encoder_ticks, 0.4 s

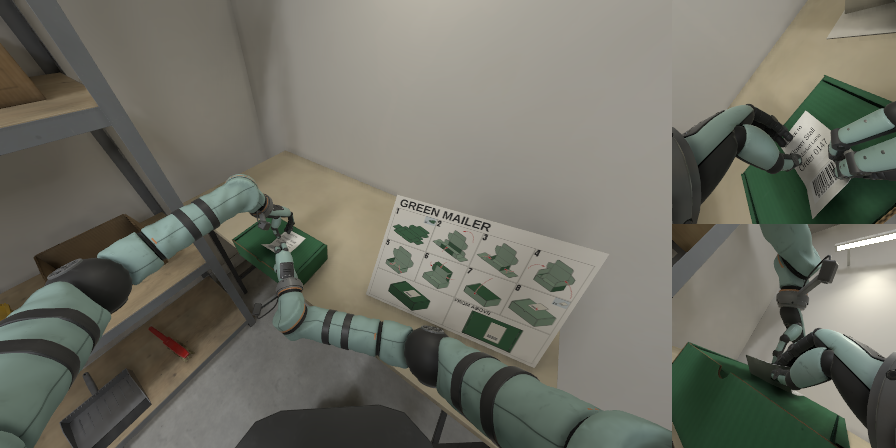R joints 46 -1 -68 66 -46 -73 140, 538 140 100, 81 34 -48, 54 -12 83, 0, tips 13 35 104, 18 44 105, 4 43 105. L joints 64 39 -52 72 89 -72 16, 604 131 110, -8 8 -99, -72 69 12, 21, tips 13 -23 105, 18 -55 105, 4 -56 105. Torso joints 262. Base. Head -3 39. Camera 134 -3 612, 71 -4 -71, -5 -100 1
2567,2038,1277,2804,1520,1220,3643,0,13,35,104,18,44,105,4,43,105,2781,2491,1458,2872,3062,1228,2230,21,13,-23,105,18,-55,105,4,-56,105,262,0,0,2048,2016,2491

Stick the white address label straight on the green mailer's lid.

2566,2037,1277,2801,1517,1221,3650,0,13,42,102,17,39,103,4,39,102,2779,2489,1456,2880,3059,1228,2239,20,13,-23,105,18,-56,105,4,-56,105,262,0,0,2048,2016,2491
